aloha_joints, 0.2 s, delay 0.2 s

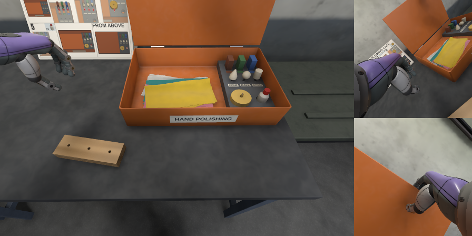R joints 122 26 -71 65 34 -51 48, 800 -148 364, 62 0 -78, 78 1 62, 39, tips 15 22 124, 21 77 125, 4 74 125, -12 74 122. L joints 105 87 -70 129 72 -52 29, 475 271 182, 16 -6 -99, -93 33 -17, 29, tips 15 -25 124, 21 -68 125, 4 -69 125, -12 -69 121. Torso joints 391. Base. Head 0 54. Camera 172 0 440, 59 0 -81, 0 -100 0
[1.828, 1.511, -1.221, 2.251, 1.253, -0.910, 0.511, 0.30, 0.015, -0.025, 0.124, 0.021, -0.068, 0.125, 0.004, -0.069, 0.125, -0.012, -0.069, 0.121, 2.136, 0.460, -1.231, 1.130, 0.587, -0.881, 0.832, 0.40, 0.015, 0.022, 0.124, 0.021, 0.077, 0.125, 0.004, 0.074, 0.125, -0.012, 0.074, 0.122, 0.391, 0.000, 0.000, 0.000, 0.000, 0.943]

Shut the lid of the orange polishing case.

[1.819, 1.509, -1.229, 2.250, 1.241, -0.902, 0.515, 0.30, 0.015, -0.024, 0.125, 0.021, -0.068, 0.125, 0.004, -0.069, 0.125, -0.012, -0.069, 0.121, 2.125, 0.579, -1.233, 1.397, 0.574, -1.018, 0.922, 0.14, 0.016, 0.038, 0.120, 0.021, 0.065, 0.124, 0.004, 0.067, 0.124, -0.012, 0.071, 0.121, 0.394, 0.000, 0.000, 0.000, -0.001, 0.942]
